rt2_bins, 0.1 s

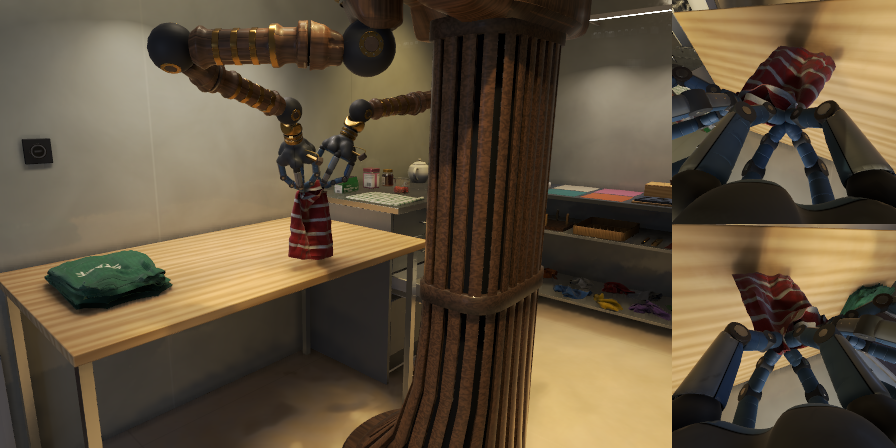R 539 -40 1088, 27 40 -88, 64 60 47, 8, tips 0 -15 173, 13 -2 173, 0 12 172, -12 -3 171. L 540 54 1087, 26 -41 -87, -63 61 -48, 3, tips 0 13 175, 11 2 173, -3 -9 172, -10 2 172. Base. Camera -668 1111 1319, 69 -69 -22, -71 -70 0

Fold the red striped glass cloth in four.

0 128 128 128 128 128 128 255 128 128 128 128 128 128 128 128 128 128 128 128 128 128 128 128 128 128 255 128 128 128 128 128 128 128 128 128 128 128 128 132 135 128
